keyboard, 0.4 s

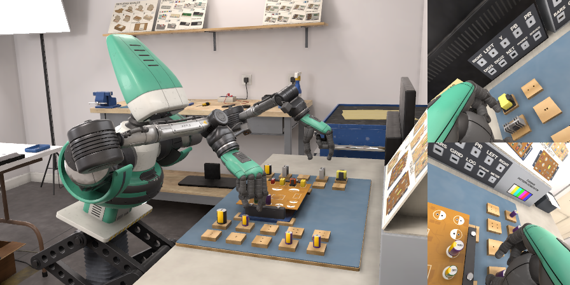R 82 371 1035, 3 100 -3, 69 -5 -72, 15, tips 15 25 125, 15 68 126, 6 43 72, -10 41 62, -22 40 56. L 328 342 1387, 3 100 -1, -93 3 36, 27, tips 15 -17 124, 15 -76 126, 6 -43 74, -10 -40 66, -21 -39 60. Base. Camera 1282, -1 20 98, 100 3 0

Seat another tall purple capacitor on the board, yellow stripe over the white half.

R> a17 f13 s21 i1 q8 ring 0 0 2 little 0 0 3
